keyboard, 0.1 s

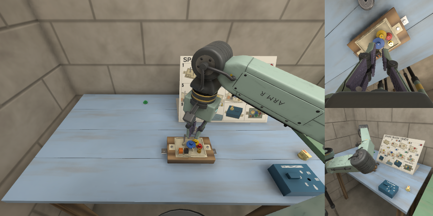R 108 359 291, 0 100 0, 80 0 -60, 13. Base. Camera 478, 0 65 76, 100 0 0

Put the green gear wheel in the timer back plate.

> a8 r11 w13
